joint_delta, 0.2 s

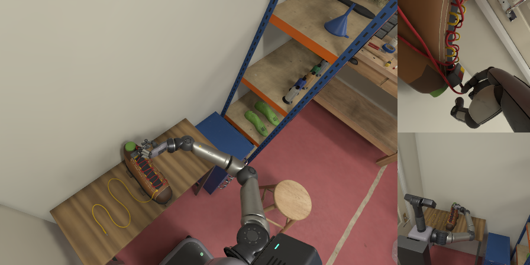R joints 55 54 126 87 152 35 10, 628 -115 226, 92 39 0, -39 92 0, 4, tips 14 27 90, 15 51 91, 6 37 62, -8 34 55. Torso joints 783. Base. Camera 251 88 1043, 27 -46 -84, -68 -71 17

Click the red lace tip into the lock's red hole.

R509504496510496493512501t500500500i499502501m500500500r500500500 B500500500
